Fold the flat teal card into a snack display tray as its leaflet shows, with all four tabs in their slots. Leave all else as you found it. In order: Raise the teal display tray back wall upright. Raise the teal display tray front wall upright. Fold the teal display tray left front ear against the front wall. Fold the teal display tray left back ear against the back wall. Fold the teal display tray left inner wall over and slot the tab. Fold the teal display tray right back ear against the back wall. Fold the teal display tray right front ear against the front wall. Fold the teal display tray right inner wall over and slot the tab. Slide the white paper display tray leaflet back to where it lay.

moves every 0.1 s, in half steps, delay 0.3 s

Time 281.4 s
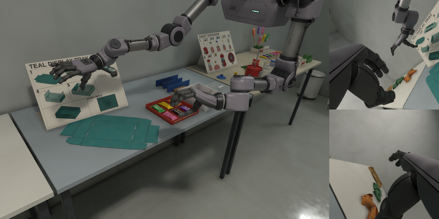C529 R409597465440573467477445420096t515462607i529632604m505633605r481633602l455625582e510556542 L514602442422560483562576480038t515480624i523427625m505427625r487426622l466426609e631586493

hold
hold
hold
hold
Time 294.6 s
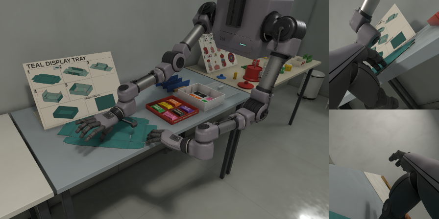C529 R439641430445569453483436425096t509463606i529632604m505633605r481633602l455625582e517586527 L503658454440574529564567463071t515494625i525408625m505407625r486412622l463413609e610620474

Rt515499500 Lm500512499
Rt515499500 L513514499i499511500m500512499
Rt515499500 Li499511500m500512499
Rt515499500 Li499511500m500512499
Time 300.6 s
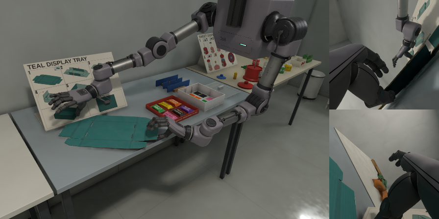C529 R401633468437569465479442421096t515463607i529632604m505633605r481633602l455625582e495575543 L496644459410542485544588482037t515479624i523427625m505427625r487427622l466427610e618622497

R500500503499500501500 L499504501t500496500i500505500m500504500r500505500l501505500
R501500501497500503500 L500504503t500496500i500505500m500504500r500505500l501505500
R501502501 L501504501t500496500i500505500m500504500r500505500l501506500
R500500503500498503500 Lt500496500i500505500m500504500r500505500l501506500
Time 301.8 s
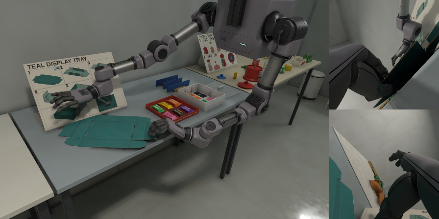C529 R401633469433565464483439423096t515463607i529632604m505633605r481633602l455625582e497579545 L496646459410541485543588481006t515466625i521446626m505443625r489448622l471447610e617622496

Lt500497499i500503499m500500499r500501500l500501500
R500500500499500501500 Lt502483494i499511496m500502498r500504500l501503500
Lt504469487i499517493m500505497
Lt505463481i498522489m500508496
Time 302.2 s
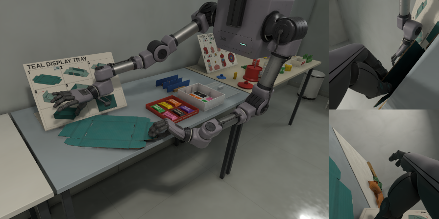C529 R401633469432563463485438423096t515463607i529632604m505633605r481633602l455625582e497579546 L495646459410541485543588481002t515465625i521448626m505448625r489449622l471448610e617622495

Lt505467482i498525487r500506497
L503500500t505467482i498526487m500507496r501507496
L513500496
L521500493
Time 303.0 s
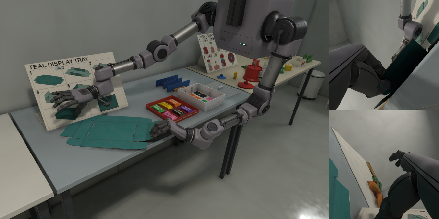C529 R401632469432563463484438423096t517462606i529632605m505633605r481633602l455625582e497579546 L498646458410541485543588481000t515459624i521447626m505449623r489453622l472451610e620622495

Rt494501500 L533502491
L534502492
Rt493501500 L533500491
R500500508t493500499 L528500492
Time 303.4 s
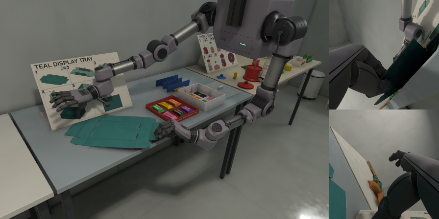C529 R401633468433564464483438423096t520462606i529632604m505633605r481633602l455625582e497579545 L503646457410541485543588481000t516459624i521447626m505449623r489453622l472451610e625622494

Rt492500499
Rt491500499 L514502497
Rt490500499
Lt503467483i498527487r500505497
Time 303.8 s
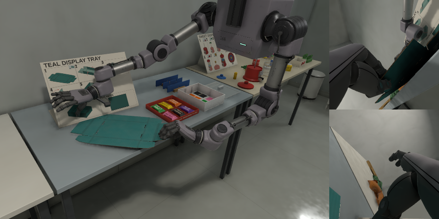C529 R401632468433564464482438424096t519462607i529632605m505633605r481633602l455625582e496578545 L507646456410541486543588481000t516459624i521447626m505449623r489452622l472451610e628622493

Rt489500499
hold
Rt489501499
hold
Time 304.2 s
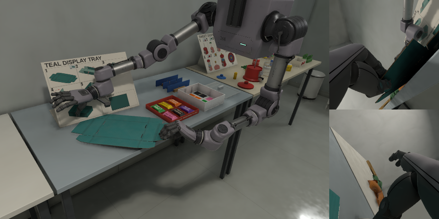C529 R401633468433564464482438424096t517462606i529632605m505633605r481633602l455625582e497578545 L507646456410541486543588481000t515459624i521447626m505449624r489452621l472451610e629622493

hold
Rt492500499
hold
Rt493500499
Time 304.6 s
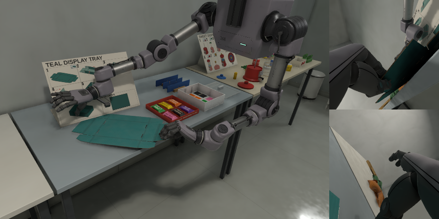C529 R401633468432564464482438424096t514462606i529632605m505633605r481633602l455625582e497578545 L507646456410541486543588481000t515459624i521447626m505449623r489452621l472451610e629622493

R500500511501494504500e503514509
R507502504503494503500e525542506
R516494502504496501500t494500499e548566501
R523488498
R523484492501500501500t499499499 Lt504466482m500506497r500504498
R520486489503502500500t505499500
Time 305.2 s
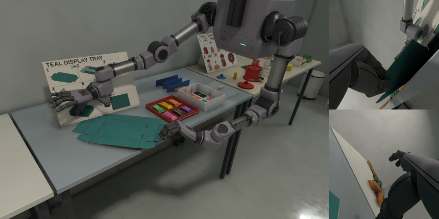C529 R401633468433565464482439423096t511463606i529632605m505633605r481633602l455625582e502585545 L507646456410541486543588481000t515460624i521448626m505449623r489452621l472451610e629623493

R525492500506506494500t507499500
R531502518510508490500
R535508528512512489500 L501500501
R539510535514514486500
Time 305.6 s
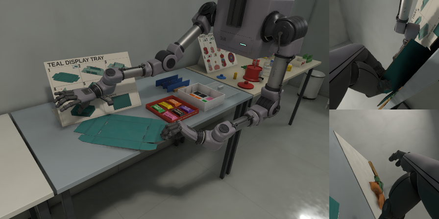C529 R406630467433566466481441422096t511463606i529632604m505633605r481633602l455625582e511594543 L508646456410541485543588481000t515460624i521448626m505450623r489452621l472451610e630622493

R547514540519516482500
R553516546522520479500
R553516549522522479500
R554516551523522478500
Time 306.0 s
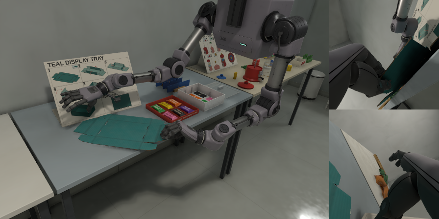C529 R414632474439576479469452418096t515462607i529632605m505633605r481633602l455625582e522603544 L508646456410541485543588481000t515460624i521448626m505450623r489452621l472451610e630622493

R553516549523520478500
R554518551523520478500
R554518548523520478500
R547516543520516478500
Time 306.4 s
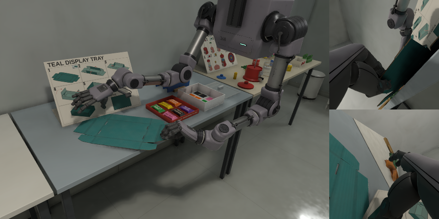C529 R427636485450587500450471419096t515462607i529632605m505633605r481633602l455625582e532608544 L508646456410541485543588481000t515460624i521448626m505450623r489452621l472451610e629622493

R536514532515510480500
R528510526513508482500
R524510524512508483500
R518514524510508487500
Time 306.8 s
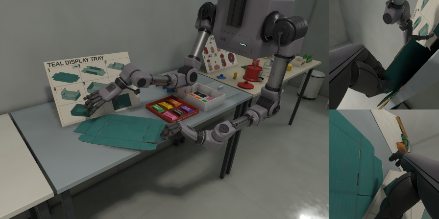C529 R438640496466592519436492423096t515462607i529632605m505633605r481633602l455625582e538610544 L508646456410541485543588481000t515460624i521448626m505450623r489452621l472451610e629622493

R509524530510508496500
R499530528507506502500
R491528522
R490518515501500501500
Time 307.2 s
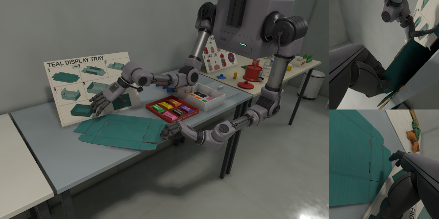C529 R443643502476593528432504427096t515462607i529632605m505633605r481633602l455625582e539611544 L508646456410541485543588481000t515460624i521448626m505449623r489452621l472451610e630622493

R493508507
hold
hold
hold
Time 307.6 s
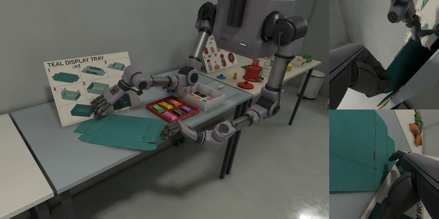C529 R442647507476592531430505429096t515462607i529632605m505633605r481633602l455625582e539612547 L508646456410541485543588481000t515460624i521448626m505449623r489452621l472451610e630622493

hold
R501500499
hold
R501500499
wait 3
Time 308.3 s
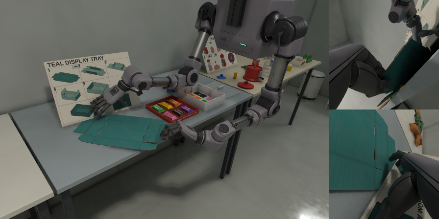C529 R442648506476592531430505429096t515462607i529632605m505633605r481633602l455625582e539612547 L508646456410541485543588481000t515460624i521448626m505449623r489452621l472451610e630622493

hold
Lt505467482i498526486r500503499
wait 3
Lr500505498
hold
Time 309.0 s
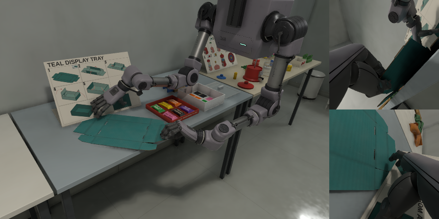C529 R442648506476592531430505429096t515462607i529632605m505633605r481633602l455625582e539612547 L508646456410541485543588481000t515460624i521448626m505450623r489452622l472451610e629622493

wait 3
R496500504 L504500499
R491500508500498500500 L510500499
R490500513500496500500 L514500497
R488500514 L513500496
R484502512500496500500 L506502486500502500500
R480502511t496501500r500499501 L503502477500504500500
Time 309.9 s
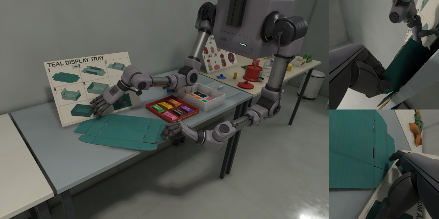C529 R441648507476592530431505428096t518462606i529632605m505633605r481633602l455625582e538612548 L509646456410541485543588481000t515460624i521448626m505450623r489452622l472451610e631622493

R477504511500498500500t495501500 L502500470499504499500t504465481i498523489r500505497
R479504509500498500500r500497502 L501500469500504497500
R483506508t496501500 L501502469500506497500
R487506504t496501500r500496503 L501502469499506499500
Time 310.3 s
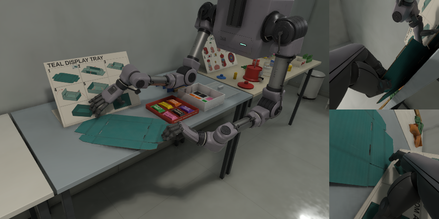C529 R438647509474592530433505426096t517462606i529632605m505633605r481635600l455625581e535612550 L509646453409540487542589481000t516459624i521447626m505449624r489453622l472451610e630622488

R489506500t496501500r501495504 L499500467
R489506500 L499500467500504500500
R489506500r501495505 L498502469501504499500
R489506500r501495505 L498500466500504497500
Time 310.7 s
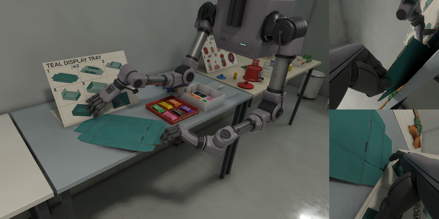C529 R435647508472592529434504425096t514462606i529632605m505633605r481635599l455625581e533611550 L508646447409541491542588478000t516458624i521446627m505448624r489452622l472451610e628622481

R489506500t499500500r501494505 L498500469499504499500
R490506501t499500500 L499502467499504499500
R489508503t499500500r501493505 L499500465500504497500
R487508501 L498500463500504497500
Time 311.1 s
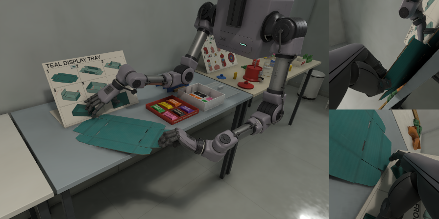C529 R434647507472592528435503424096t514462606i529632605m505633605r481635600l455625581e532610549 L506646441409541494541588477000t517458624i521446627m505448624r489452622l472451610e625621474

R486508503r501493505 L499502462499504499500
R486508503 L501502460499504499500
R486510505r501494505 L501500460500504497500
R484510507t493501500r501494506 L504500460500504497500
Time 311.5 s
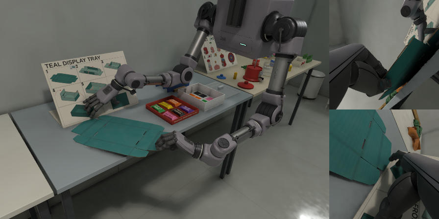C529 R432647505472592529435503424096t517462606i529632605m505633605r481634601l455625581e531609547 L503646436409541498540588475000t517458624i521445627m505448624r489451622l472451610e620619467

R486510511501504496500 L508502470
Rt494501500
L511502495
Rr501493505
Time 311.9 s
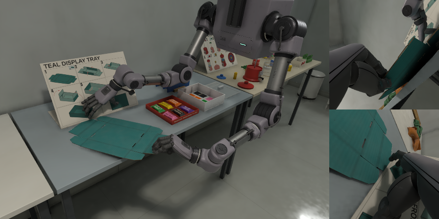C529 R431647504472591529435504424096t515462606i529632605m505633605r481634601l455625582e529608547 L501645430409540501539588474000t517457624i521445627m505447625r489451622l472451610e616617462

hold
Rr501492505
Rt498501500 L511502492
Rr501492506 L513502485500500497500
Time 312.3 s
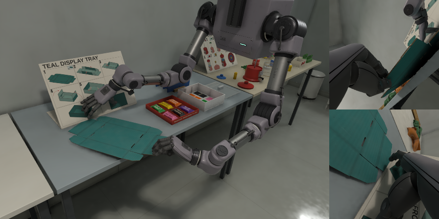C529 R430647504471592528435503424096t514462606i529632605m505633605r481634601l455625582e529608547 L501645429409541501539588474000t517457624i521445627m505447625r489451622l472451610e616617462

Rt499501501 L515502475500502497500
L519502468500504497500
Rt499501501 L522502465499504499500
Rt500501501 L522502462499502499500
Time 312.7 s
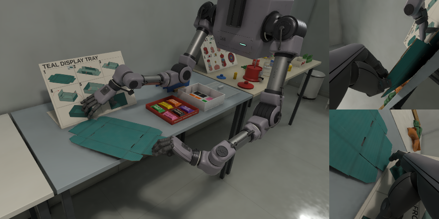C529 R431647504471592528436503424096t514462606i529632605m505633605r481634601l455625582e529608547 L501645428409541503539588474000t517457624i521445627m505447625r489451622l472451610e615616460

L516502468501504499500t503468481r500503498
Rt501500500 L518502466500504497500
Rt501500500 L512500472t504475485m500508496r500497501l500498500
L503500486500502500500i498522489l499497500
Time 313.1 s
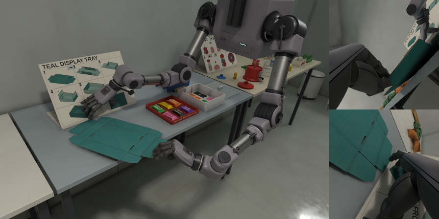C529 R430647504471591528436503423096t514463607i529632605m505633605r481631603l455625582e529608547 L503646422409541505538588472000t515450621i521448626m505449624r490457619l472451610e613614454

R500500500t501500500r500499500 Lr500499500
Rr500501499 L499500501
Rr500503498
Rr500504497
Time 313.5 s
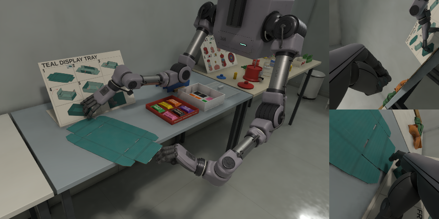C529 R430648505474592530434505425096t515463607i529632605m505633605r482627606l455625582e528607547 L505646418409541507538588472000t514450621i521447626m505448624r489454620l471449610e612612451

Rr500505497 Lt505477485i498521489m500508496
Lt504484491i499517493m500505498r500498501
Rr500502498 Lt502492495i499512496m500503499
Lt501501499i499507498m500500501r500497501
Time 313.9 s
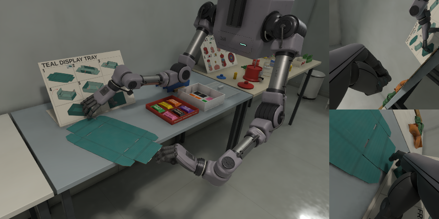C529 R430648505474592530433505426096t515463607i529632605m505633605r481631603l455625582e528607547 L504646418409541507538588472000t514450620i521447626m505448624r489454619l471448610e612612451

Lt500508501i500503499m500498501r500497501
Lm500497501
Lt500504500i500501500m500497501
hold
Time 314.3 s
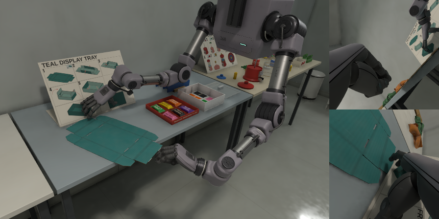C529 R430648505474592530433505426096t515463607i529632605m505633605r481633601l455625582e528607547 L504646418409541507538588472000t514455621i521448626m505449625r489451621l471448610e612612451

L494500506500500494500t500501500i500496501r500499500l500499500
L480496519499504482500t500506501i501493502m500496500r499494501l499495500
L465492533498506469500t500513502i501487501m500490500r499489501l498489500
L460490536498504463500t501515502i501486500m500488500r499485500l497486500
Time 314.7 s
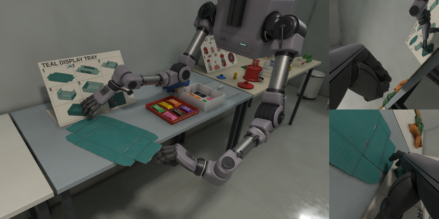C529 R430648505474592530433505426096t515463607i529632605m505633605r481633601l455625582e528607547 L504646419410543507539588472000t513459621i521448626m505446626r489450621l471448610e612612451

L457488536498504463500m500491500l498491500
L458490535498504463500t501505501i501495499l499494500
L458490535496504462500t500501501
L457490536496504462500
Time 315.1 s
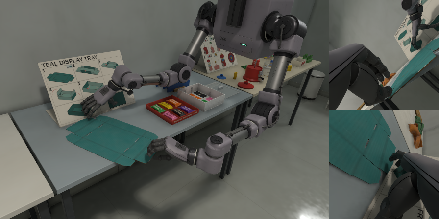C529 R430648505474592530433505426096t515463607i529632605m505633605r481633601l455625582e528607547 L496645426423563510558575468025t514473623i522433627m505434626r488435621l468434610e609615460

L457490536496504462500
L457492536496506462500t501499500i500501499
L458494535498506463500
L457494536496506462500m500501500
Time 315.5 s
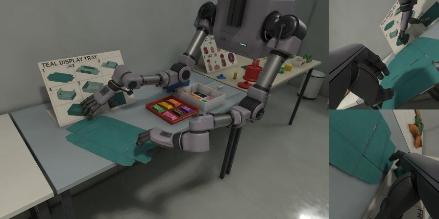C529 R430648505474592530433505426096t515463607i529632605m505633605r481633601l455625582e528607547 L488643434444582511575556465027t514474624i522432626m505433626r487433621l468432610e595614469

R500500497 L457494536496506462500
R502500490 L457492536498504463500
R503500483500498500500 L455494537498504463500
R505500479 L453500540498506463500
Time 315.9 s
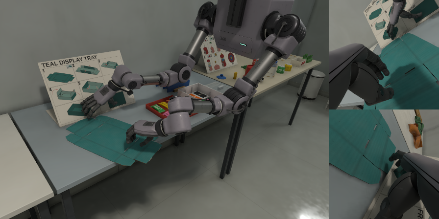C529 R430648505474592530433505426096t515463607i529632605m505633605r481633601l455625582e528607547 L480643442470595511586532460026t515474624i522433625m505433626r487433621l468432610e577605473

R503498480 L455510540498506469500
R505500479 L463524536498504480500
R505500479500498500500 L474536528
R506502480 L490538515
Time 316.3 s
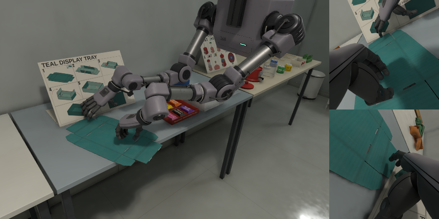C529 R431648501474592530434506425096t515463607i529632605m505633605r481633601l455625582e528606544 L471643451496599511590509457025t515474624i522433625m505434626r487433621l468432610e561591474

R506502480500498500500 L497530506
R505500479 L500526500
R503498483 L504530499t499501501
R503500492 L516530496t500498500i500502500m500501499
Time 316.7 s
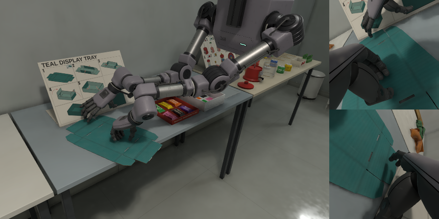C529 R432648497474592529435506424096t515463607i529632605m505633605r481633601l455625582e528605542 L467649454499599510590505456025t516474624i522433625m505434626r487433621l468432610e557585473

L524530491t499493499i500504499m500503499
L527530488501500499500t499489497i499507498m500504499
L529528484t498493499
L529526481t498497499i500502499
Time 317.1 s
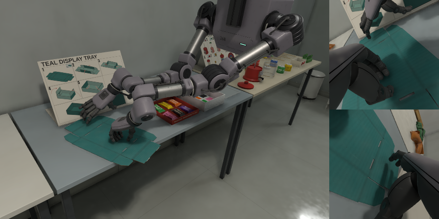C529 R432648494473592529435505424096t515463607i529632605m505633605r481633601l455625582e528604540 L467650453498600510590506456018t518467622i522435625m505433624r487433621l468432610e557584472

L530524482t499501501i500499501m500501502
R501502507 L529524486t499505502i500497501m500500502
R496500510 L527524488t499508502i500497501m500498502
R491502514 L521528493t499508503i500496501
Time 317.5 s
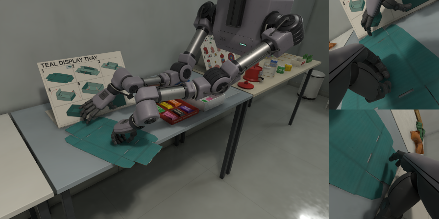C529 R432648494473592529435505424096t515463607i529632605m505633605r481633601l455625582e528604540 L470650449498600510590506456008t517461621i522440623m505436623r487433621l468432610e559587471

R491502514 Lt498509503i500496501
R490502515 Lt498510503i500495501
R488500514 Lm500497502
R488500514 Lt498511503
